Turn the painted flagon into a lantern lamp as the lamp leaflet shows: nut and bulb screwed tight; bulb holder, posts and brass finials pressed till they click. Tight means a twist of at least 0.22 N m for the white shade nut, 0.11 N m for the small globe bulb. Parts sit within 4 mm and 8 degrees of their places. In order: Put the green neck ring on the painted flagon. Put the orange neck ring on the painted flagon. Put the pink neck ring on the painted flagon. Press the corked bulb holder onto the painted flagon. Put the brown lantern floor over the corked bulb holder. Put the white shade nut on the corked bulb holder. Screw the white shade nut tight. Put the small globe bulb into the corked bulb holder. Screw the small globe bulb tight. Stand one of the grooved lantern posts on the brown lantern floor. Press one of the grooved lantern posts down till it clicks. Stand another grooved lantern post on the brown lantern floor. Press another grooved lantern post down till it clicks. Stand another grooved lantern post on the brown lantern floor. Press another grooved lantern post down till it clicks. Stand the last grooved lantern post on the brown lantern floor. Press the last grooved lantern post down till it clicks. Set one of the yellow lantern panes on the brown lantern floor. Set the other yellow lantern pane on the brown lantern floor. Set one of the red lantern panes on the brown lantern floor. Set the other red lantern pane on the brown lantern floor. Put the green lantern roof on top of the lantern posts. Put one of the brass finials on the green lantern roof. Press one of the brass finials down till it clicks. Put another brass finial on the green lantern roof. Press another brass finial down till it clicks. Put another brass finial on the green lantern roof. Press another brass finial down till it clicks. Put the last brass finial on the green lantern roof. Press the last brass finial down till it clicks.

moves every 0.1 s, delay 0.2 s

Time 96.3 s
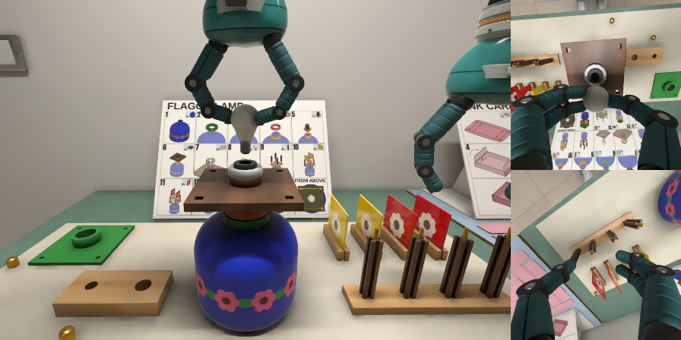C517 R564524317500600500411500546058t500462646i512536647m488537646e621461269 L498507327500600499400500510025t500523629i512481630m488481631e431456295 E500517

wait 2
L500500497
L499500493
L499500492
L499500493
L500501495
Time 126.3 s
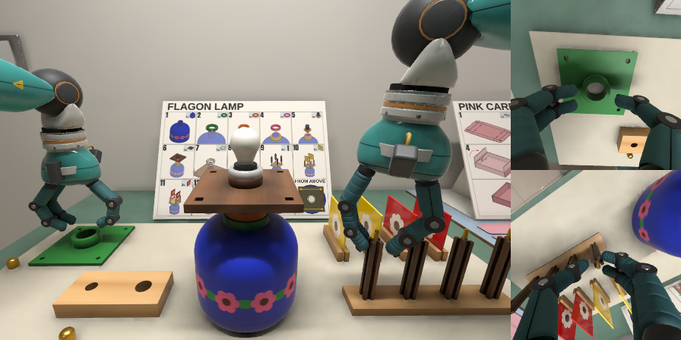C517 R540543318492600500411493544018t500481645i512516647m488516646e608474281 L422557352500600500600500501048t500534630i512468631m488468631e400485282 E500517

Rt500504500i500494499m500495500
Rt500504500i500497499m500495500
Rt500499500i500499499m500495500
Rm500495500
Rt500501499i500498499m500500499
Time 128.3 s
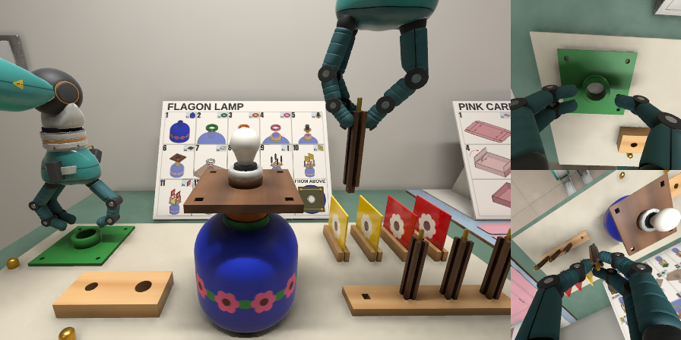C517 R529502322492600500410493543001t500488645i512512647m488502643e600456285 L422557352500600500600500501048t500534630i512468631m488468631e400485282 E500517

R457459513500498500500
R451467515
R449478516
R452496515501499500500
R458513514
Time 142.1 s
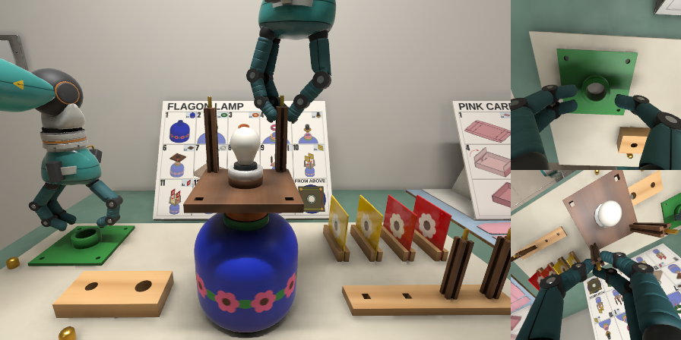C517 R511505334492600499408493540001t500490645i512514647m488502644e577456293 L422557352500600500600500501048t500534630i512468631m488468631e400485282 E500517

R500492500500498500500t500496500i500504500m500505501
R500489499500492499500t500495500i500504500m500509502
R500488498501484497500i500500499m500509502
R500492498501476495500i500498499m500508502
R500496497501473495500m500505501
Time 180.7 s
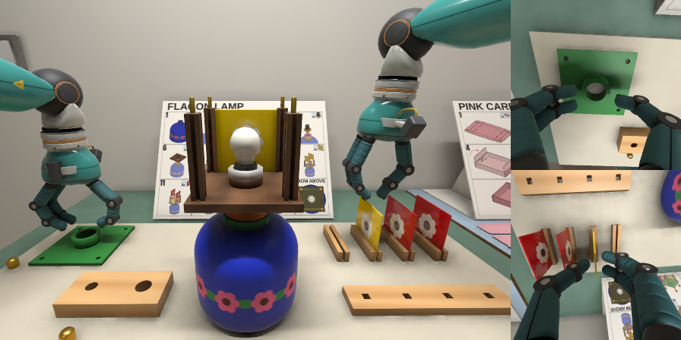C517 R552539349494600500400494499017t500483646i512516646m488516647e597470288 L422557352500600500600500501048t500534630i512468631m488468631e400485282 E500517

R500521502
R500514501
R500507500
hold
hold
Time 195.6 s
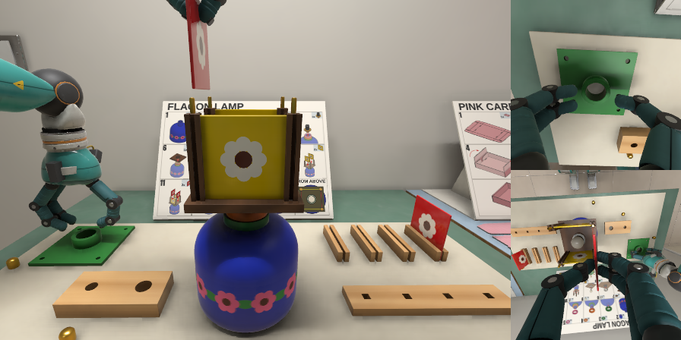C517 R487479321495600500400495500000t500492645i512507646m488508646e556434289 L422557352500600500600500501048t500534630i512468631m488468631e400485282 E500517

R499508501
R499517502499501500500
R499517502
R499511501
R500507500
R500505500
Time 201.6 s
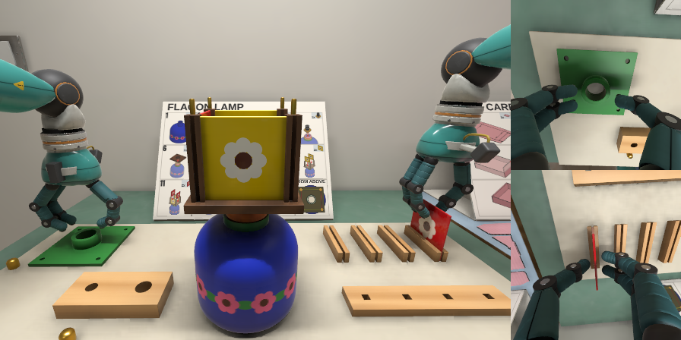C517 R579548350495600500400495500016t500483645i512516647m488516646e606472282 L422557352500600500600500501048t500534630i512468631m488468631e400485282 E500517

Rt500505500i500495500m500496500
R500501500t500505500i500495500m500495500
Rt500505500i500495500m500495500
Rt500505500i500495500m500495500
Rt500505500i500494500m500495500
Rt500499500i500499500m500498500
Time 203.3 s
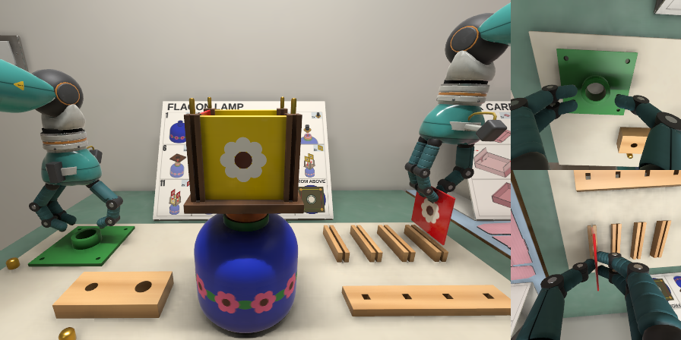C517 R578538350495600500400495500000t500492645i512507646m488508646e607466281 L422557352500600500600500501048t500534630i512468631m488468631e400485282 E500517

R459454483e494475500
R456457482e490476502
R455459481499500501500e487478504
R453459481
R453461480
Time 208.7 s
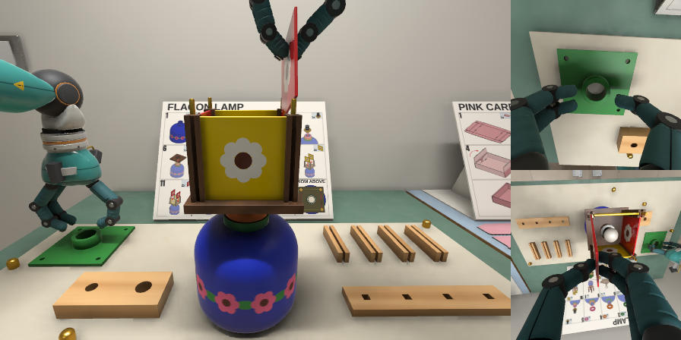C517 R511487325491599507400491498000t500493645i512508647m488508647e583438287 L422557352500600500600500501048t500534630i512468631m488468631e400485282 E500517

R499539499e504514504
R499541498
R500535498
R500529499
R500518500
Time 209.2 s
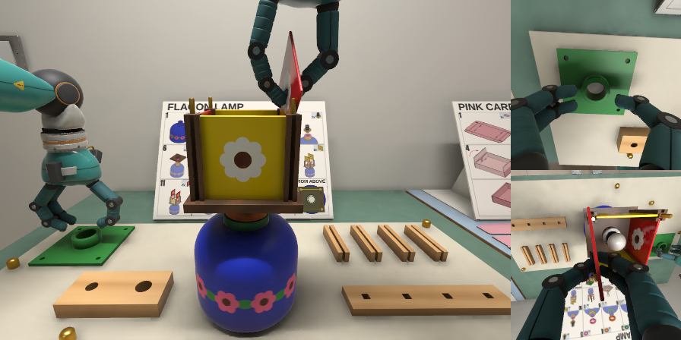C517 R510501325490599508400490498000t500493645i512507646m488508646e584443289 L422557352500600500600500501048t500534630i512468631m488468631e400485283 E500517

R500510500i500493498
hold
hold
hold
hold
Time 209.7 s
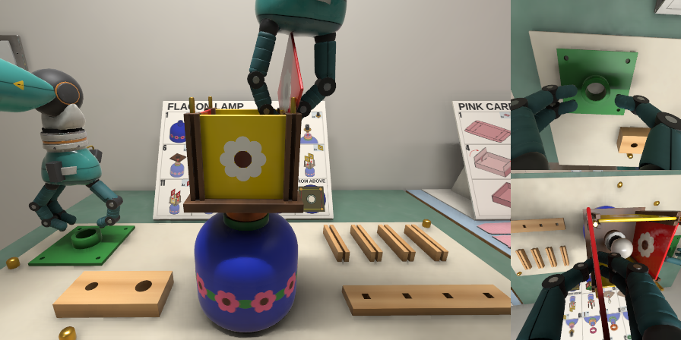C517 R510506324490599507400490498000t500493645i512507647m488508646e584447290 L422557352500600500600500501048t500534630i512468631m488468631e400485282 E500517

hold
hold
hold
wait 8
R500495500
R501488500
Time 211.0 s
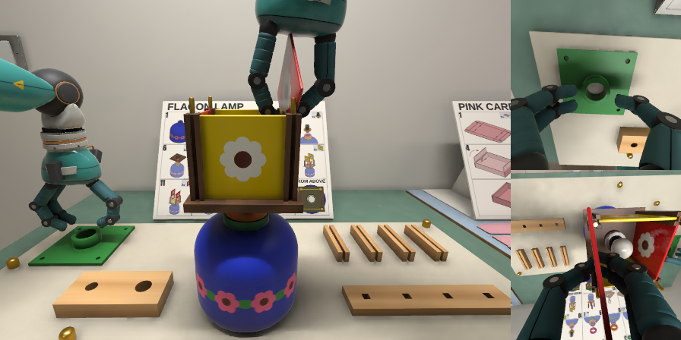C517 R510506324490599507400490498000t500494645i512505646m488507646e584447290 L422557352500600500600500501048t500534630i512468631m488468631e400485282 E500517

R504477501t500509496i500493497m500491497
R509471503
R521476505e513488491
R533485508e522493489
R540496511503500500500e529501488
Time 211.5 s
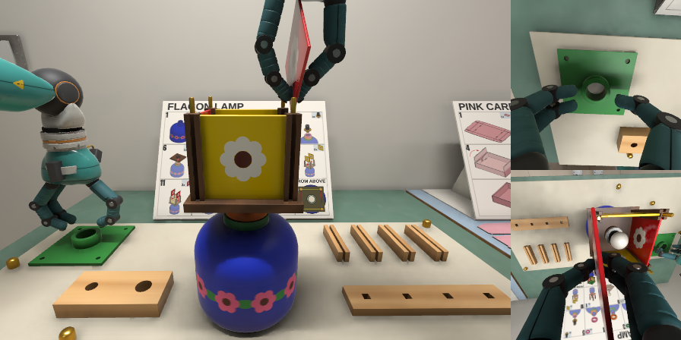C517 R513497325490599507400491498000t500493646i512507647m488508647e585443288 L422557352500600500600500501048t500534630i512468631m488468631e400485282 E500517

R540507514506501500500e530506488
R530517519509501500500e524508490
R519527523511501500500e516512495
R511534526513501500500e510515499
R507536526515502500500
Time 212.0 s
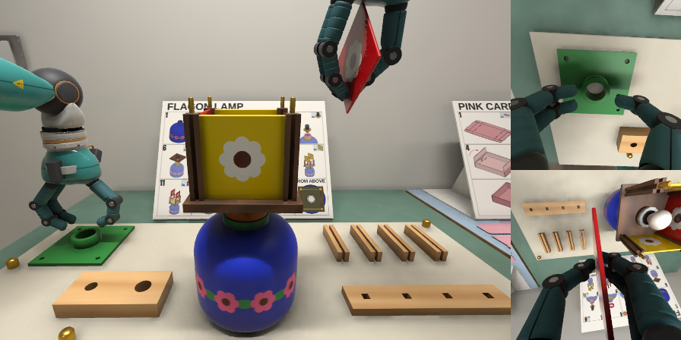C517 R531499333490598518400490498000t500493646i512507647m488508647e599444282 L422556352500600500600500501048t500534630i512468631m488468631e400485282 E500517

R505535526517502500500
R504536526518501501500
R504536525518501500500
R505537525518502500500
R504537526517501500500
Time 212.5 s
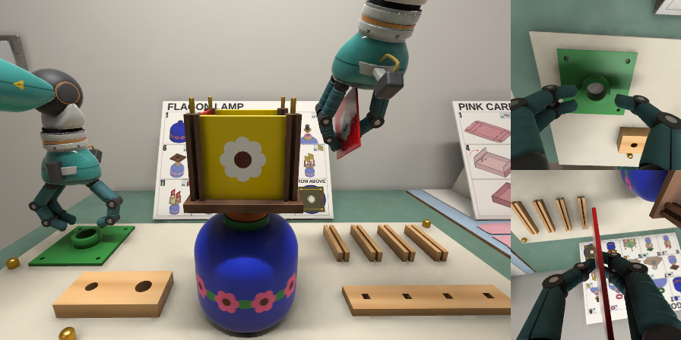C517 R535518348491589545400490498000t500493646i512507647m488508647e603453282 L422557352500600500600500501048t500534630i512468631m488468631e400485282 E500517

R504537526517501500500
R503538523516502500500
R503540519515502500500e494535504
R502540512513501500500
R501537506510501500500
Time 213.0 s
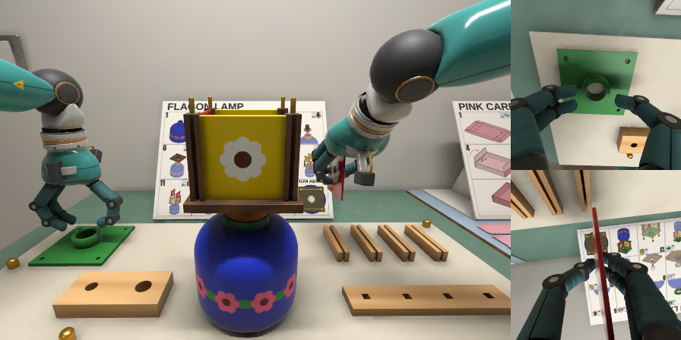C517 R538538362493571570400491499000t500493646i512507647m488508647e602469285 L422557352500600500600500501048t500534630i512468631m488468631e400485282 E500517

R501526502506501500500
R500516500503500500500
R499507500
R500503500
hold
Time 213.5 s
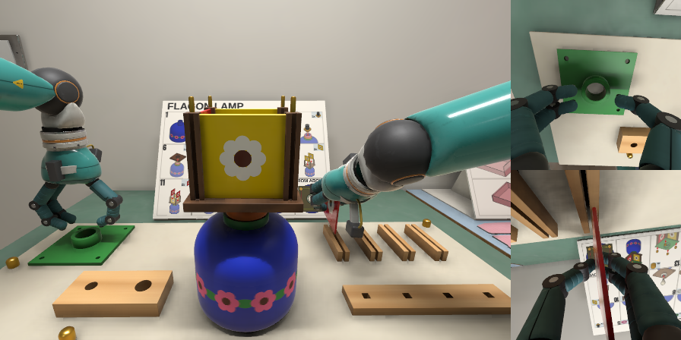C517 R538552365494562578400492499000t500492646i512507647m488508647e600483285 L422556352500600500600500501048t500534630i512468631m488468631e399485282 E500517

hold
R500500500
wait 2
R500500501499498499500
R501501502499497499500
R502502502499497500500
R502503500499498500500
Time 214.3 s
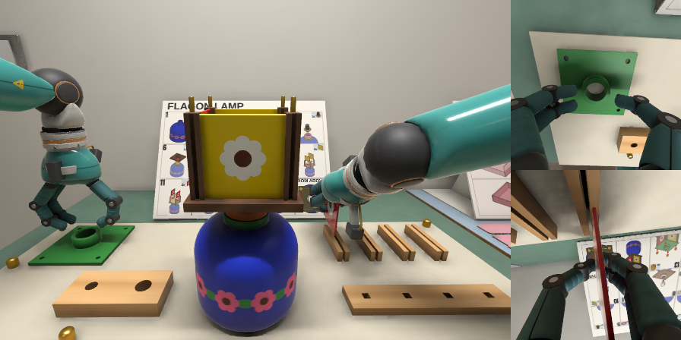C517 R538552365493562578400492497000t500493646i512507647m488508647e600484285 L422557352500600500600500501048t500534630i512468631m488468631e400485282 E500517

R501502500
hold
hold
hold
hold
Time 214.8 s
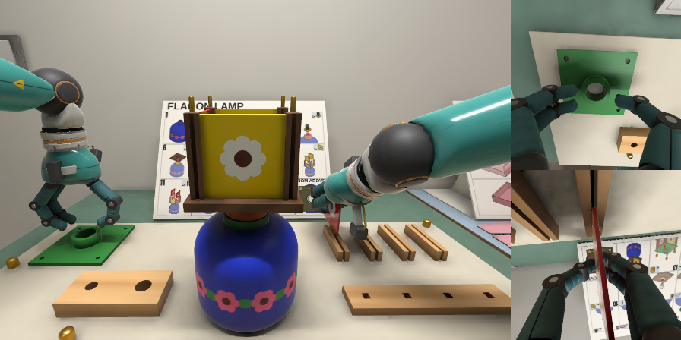C517 R539553365491563577400492495000t500492646i512507647m488508647e601483284 L422557352500600500600500501048t500534630i512468631m488468631e400485282 E500517

R499501500
R499503500
R500505500
R500505500
R500506499
R500506499
R500505500
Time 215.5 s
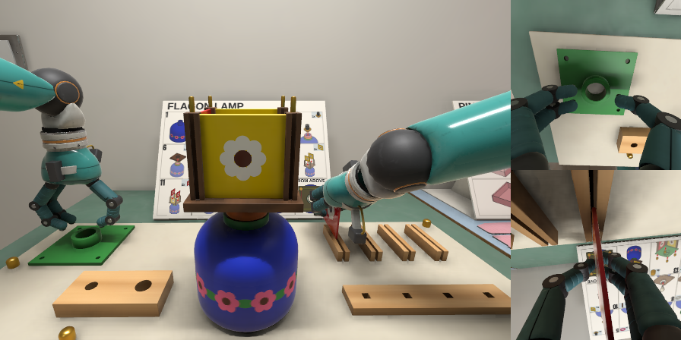C517 R538555365491563577400492495000t500492646i512507647m488508647e600485285 L422557352500600500600500501048t500534630i512468631m488468631e400485282 E500517

R500505501
R500506500
R500505499
R500504500
hold
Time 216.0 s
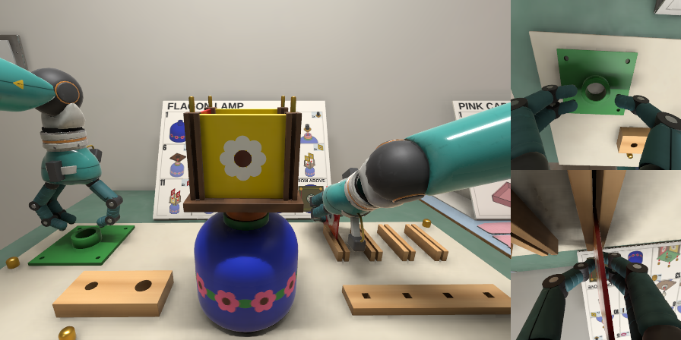C517 R538559365491563577400492494000t500492646i512507647m488508647e599487284 L422557352500600500600500501048t500534630i512468631m488468631e400485282 E500517

R500501500
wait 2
Rt500505498i500495498m500495498
R500499500t500499500i500499500m500499500
Rt500499500i500502500m500502500
R500498500t500498500i500503500m500503500
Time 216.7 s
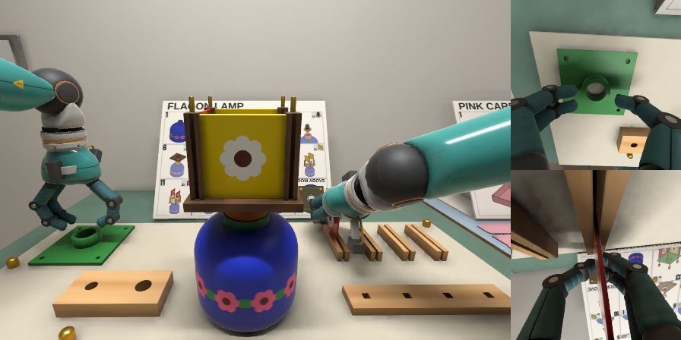C517 R538559365491563577400492495000t500492646i512507647m488508647e599488284 L422557352500600500600500501048t500534630i512468631m488468631e400485282 E500517

R500497500t500497500i500504500m500504500
R500495500499500500500t500492499i500508499m500508499
R500494499494500500500
R500492499490500499500m500505500
R500487499487500499500i500502500m500502500e493470508
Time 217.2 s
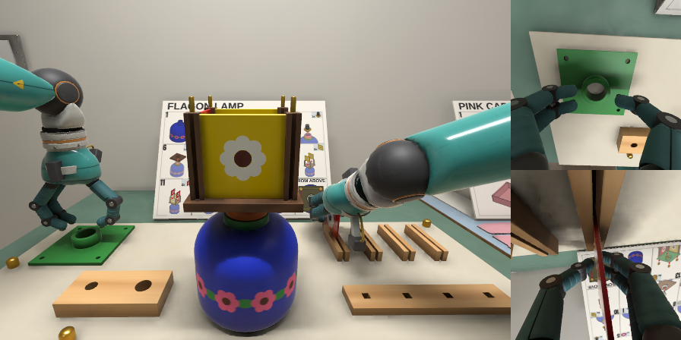C517 R538558365491563577400492495007t500488646i512512647m488512647e600487284 L422557352500600500600500501048t500534630i512468631m488468631e400485282 E500517

R500484498484500499500
R500482497482500499500
R500485495480500499500
R500487495479500499500
R499490496479500499500
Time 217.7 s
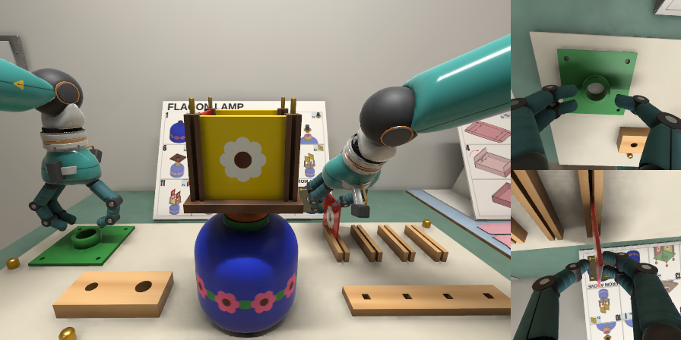C517 R539552364492581558400493496017t500482645i512517647m488517646e596472288 L422557352500600500600500501048t500534630i512468631m488468631e400485282 E500517

R498490496479500499500
R499489495480500499500
R499486495481500499500
R499485497483500499500
R499486499485500499500
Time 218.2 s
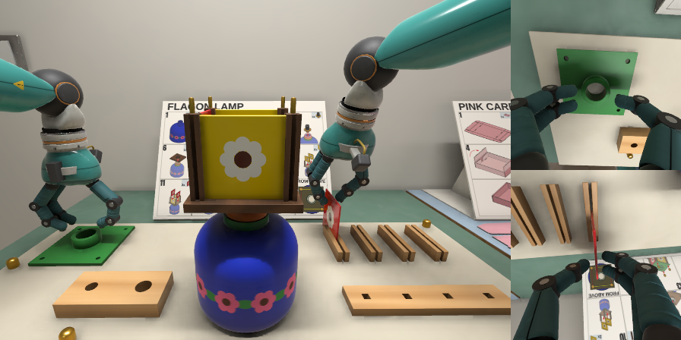C517 R538546360494597524400494499017t500482645i512517647m488517646e588467291 L422557352500600500600500501048t500534630i512468631m488468631e400485282 E500517

R500490499488500499500
R500494500493500499500
R500498500
R500500500500500500500
hold
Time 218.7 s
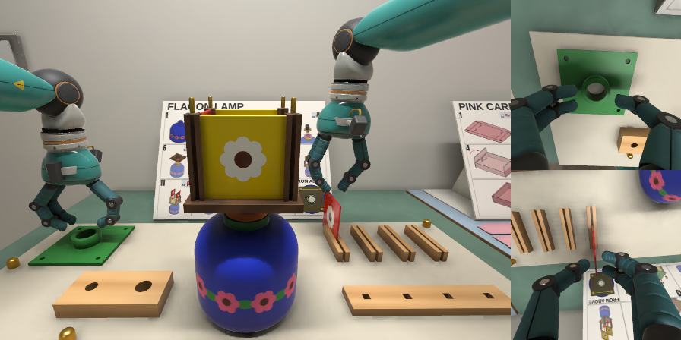C517 R538539359495600500400495500017t500482645i512517647m488517646e577468295 L422557352500600500600500501048t500534630i512468631m488468631e400485282 E500517

hold
R501511500500499500500
R501520500
R501521500500499500500
R500514501
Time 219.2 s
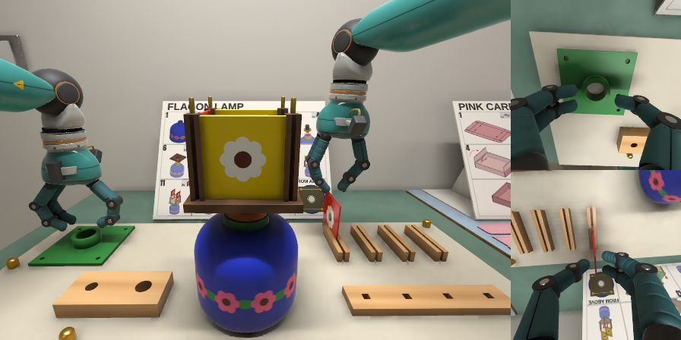C517 R538541359495600500400495499017t500482645i512517647m488517646e577469295 L422557352500600500600500501048t500534630i512468631m488468631e400485282 E500517

R500507500
R500503500
hold
hold
hold
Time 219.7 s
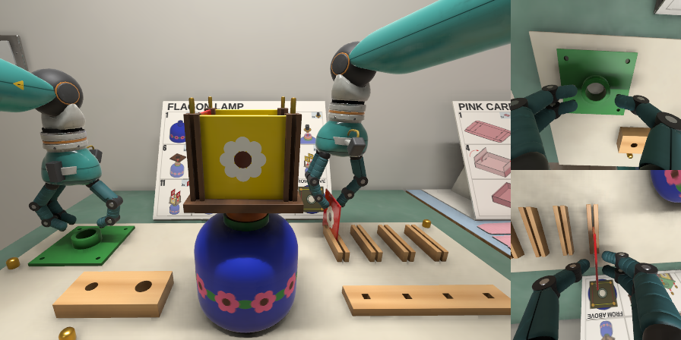C517 R538548359495600500400495498017t500482645i512517647m488517646e576473295 L422557352500600500600500501048t500534630i512468631m488468631e400485282 E500517

R500499500t500504500i500495500m500496500
hold
Rt500504500i500495500m500496500
R499501499t500504500i500495500m500495500
Rt500504500i500495500
Rt500504500i500495500m500495500
Rt500504500i500494500m500495500
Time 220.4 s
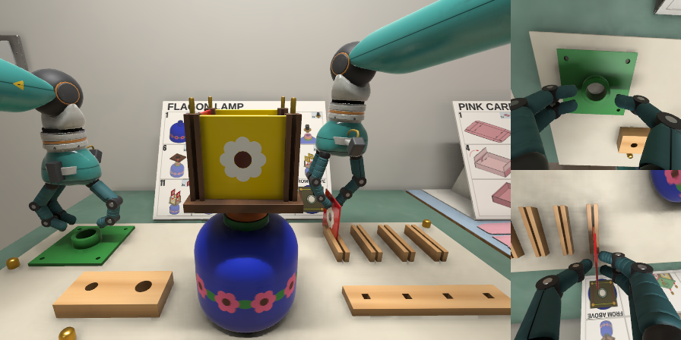C517 R538548359495600500400495498008t500487645i512511647m488512646e576473295 L422557352500600500600500501048t500534630i512468631m488468631e400485282 E500517

Rt500504500m500495500
Rt500501500i500498499m500499500
Rt500504498i500496498m500498499
Rt500508496i500493496m500495497
R500499500t500511495i500491496m500493497
R500493500t500510495m500493497
R500485500t500510495i500491496m500493497
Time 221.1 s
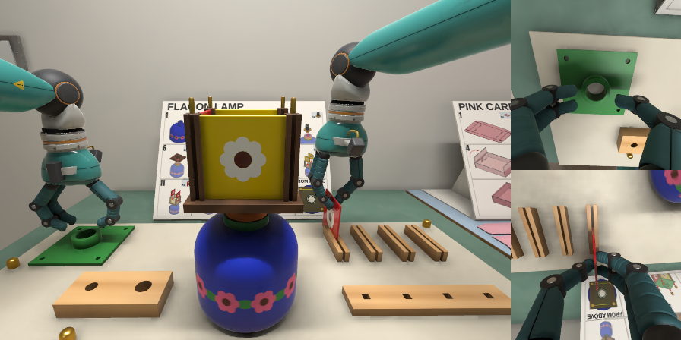C517 R538548359495600500400495498000t500491645i512507647m488507647e576473295 L422557352500600500600500501048t500534630i512468631m488468631e400485282 E500517

R500478499e504484500
R498472497e505480499
R492462490e509475497
R487452483e511469495
R483448477500501500500
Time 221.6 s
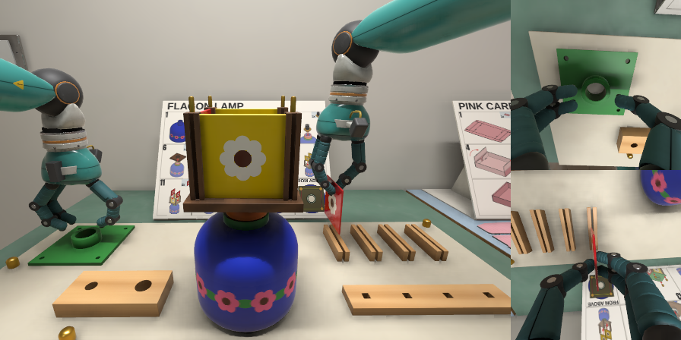C517 R538539358495600500400495498000t500492645i512507647m488507646e577467295 L422557352500600500600500501048t500534630i512468631m488468631e400485282 E500517

R480447474
R479448472
R479449471e502470492
R479450470e499470492
R477450469e495471492
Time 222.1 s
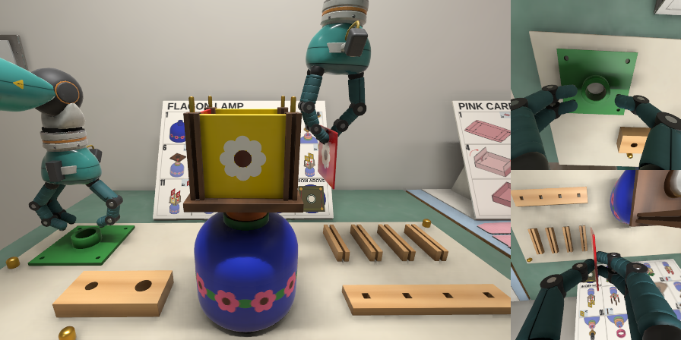C517 R529511346495600501400495499000t500492645i512507647m488507646e583450291 L422557352500600500600500501048t500534630i512468631m488468631e400485282 E500517

R476452469e494473491
R477455469499501501500e491473492
R479463470e493480493
R482473475e491485496
R487487483
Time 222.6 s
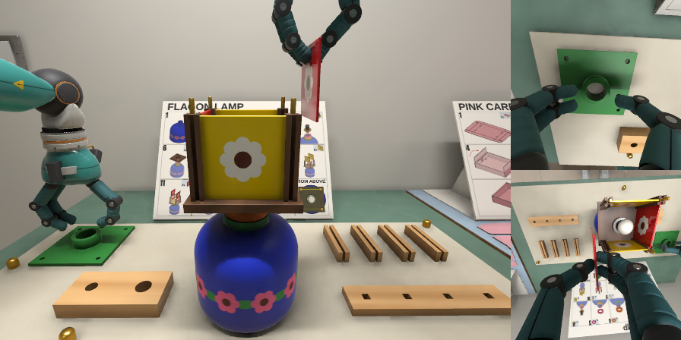C517 R516485329495600501400495499000t500492645i512507647m488507646e580435286 L422557352500600500600500501048t500534630i512468631m488468631e400485282 E500517

R493501491
hold
hold
hold
hold
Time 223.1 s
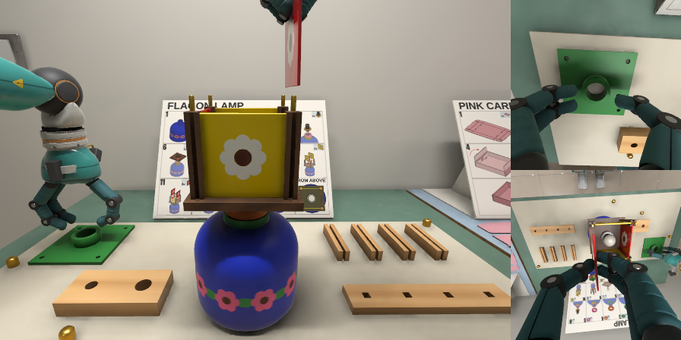C517 R511478321495600500400495500000t500492645i512507647m488507646e578430285 L422556352500600500600500501048t500534630i512468631m488468631e399485282 E500517

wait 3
R500501500500501501500
R499501501500502502500
R499501502500502502500
R500502501500501502500
R500503500
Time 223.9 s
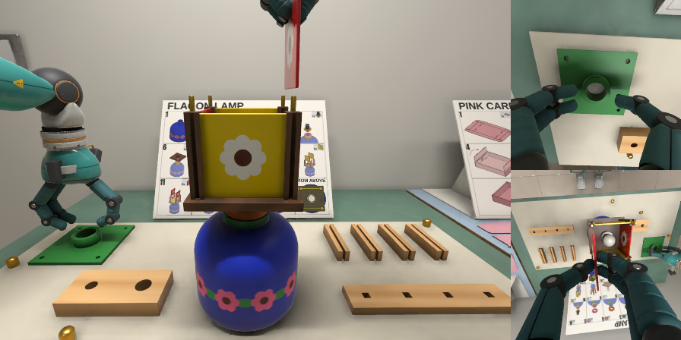C517 R511479322493600500400493501000t500492645i512507647m488507646e579431285 L422556352500600500600500501048t500534630i512468631m488468631e399485282 E500517

R500503500
R500505500
R500508500
R500508500
R500506500
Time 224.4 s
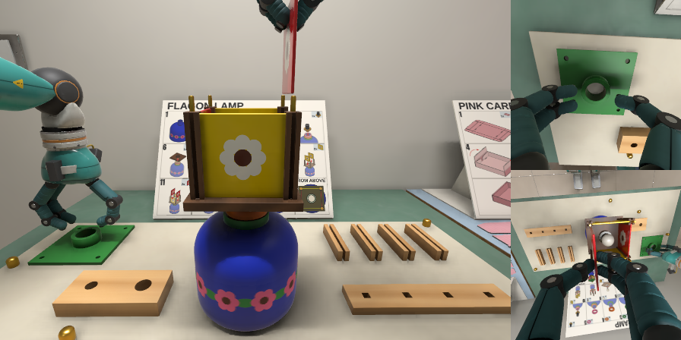C517 R510481322491600500400491502000t500492645i512507647m488507646e580432286 L422556352500600500600500501048t500534630i512468631m488468631e399485282 E500517

R500504500
hold
hold
hold
hold
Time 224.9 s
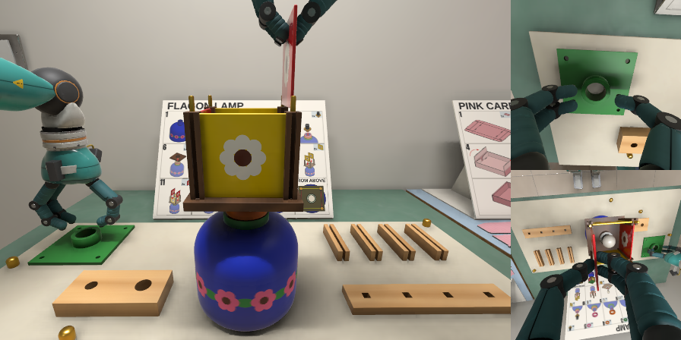C517 R510483322491600500400491502000t500492645i512507647m488507646e580433286 L422556352500600500600500501048t500534630i512468631m488468631e399485282 E500517

R501501500
R501502501501500500500
R500503501
R500504500
R500508500
R500512500
R500521500
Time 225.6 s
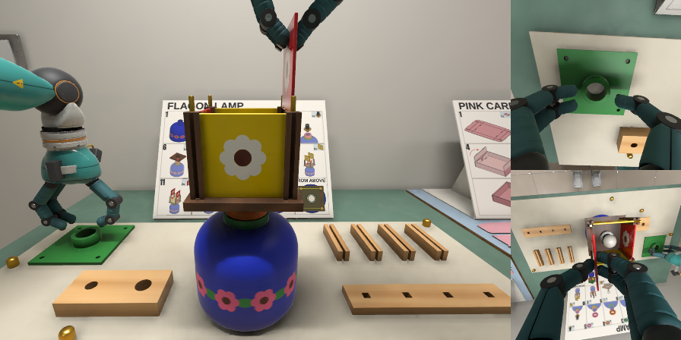C517 R511485322491600501400491502000t500492645i512507647m488507646e581434286 L422556352500600500600500501048t500534630i512468631m488468631e399485282 E500517

R500529500e502511504
R500533500e503512504
R500532500e503513504
R500527500e502512504
R500517500
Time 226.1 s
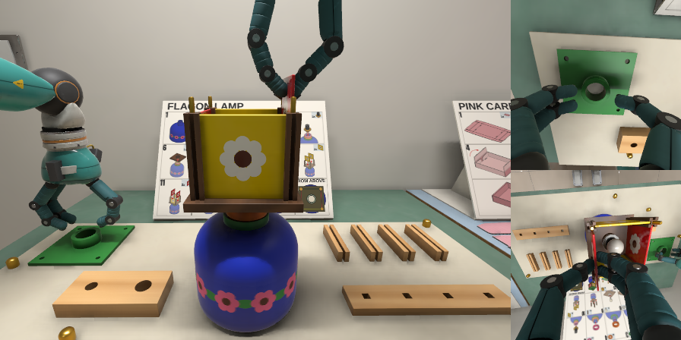C517 R511499322492600501400492502000t500492645i512507647m488507646e582439288 L422557352500600500600500501048t500534630i512468631m488468631e400485282 E500517

R500510500
hold
R500500500
hold
L500502500
L500511499500500499500
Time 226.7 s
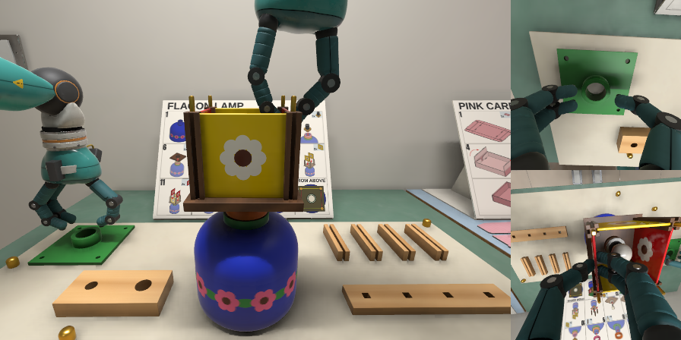C517 R511506322491600501400491502000t500492645i512506647m488507646e583443289 L422556352500600500600500501048t500534630i512468631m488468631e399485282 E500517

L500520498
L500520499500499500500
L500514500
L500508500
hold
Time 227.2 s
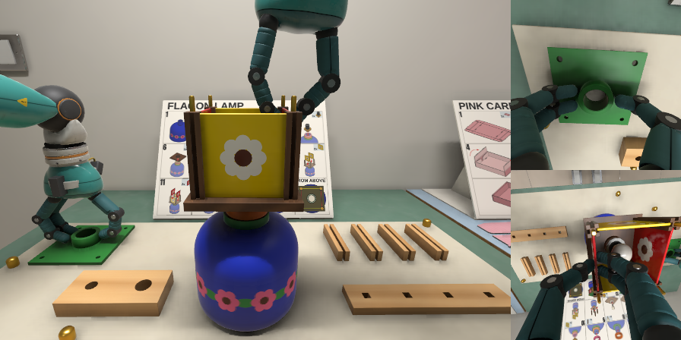C517 R511506322491600501400491502000t500492645i512506647m488507646e583443289 L422563352500600500600500502048t500534630i512468631m488468631e400488282 E500517

Lt500499499
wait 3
R500499500t500505498i500495498m500496498 L500500500t500496500i500505500m500505500
Rt500499500i500499500m500499500 L499499501
Rt500498500i500502500m500502500 Lt500495500
R500497500t500498500i500503500m500503500 Lt500499500i500501500m500505500
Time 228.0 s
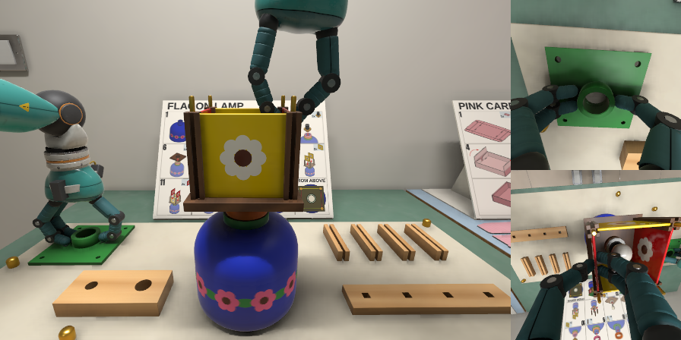C517 R511506322491600501400491502000t500491645i512507647m488507646e583443289 L422564352500600500600500502044t500531629i512470630m488470630e401489282 E500517

R500490500t500497500i500504500m500504500 Lt500498500i500501500m500501500
R501482501t500492500i500510500m500508500 Lt500494498i500505498m500504498
R507478503500501500500t500493500m500508500 Lt500489496i500508497m500507497
R514478508500502500500 L500498500i500509497m500508497
R528489516501504499500 L501489500t500489496i500509497m500509497
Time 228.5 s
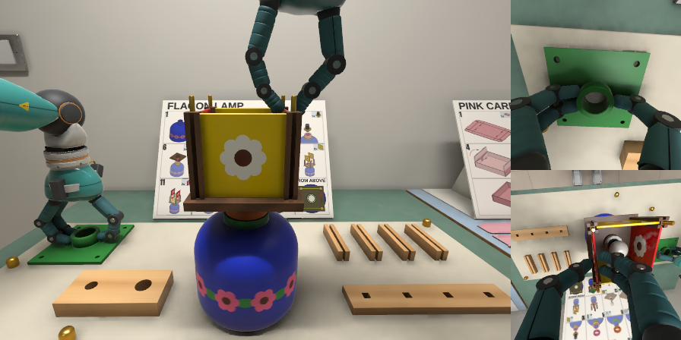C517 R511500322491600501400491502011t500485645i512513647m488513646e583441288 L422564352500600500600500502039t500529629i512473630m488473630e401489282 E500517

R541504522501505498500t500499500e521501492 L502477500
R548517525501505498500 L504462498
R549523527502505499500 L509450496
R549530527502506498500 L513443494
R547531526502506498500 L518441492
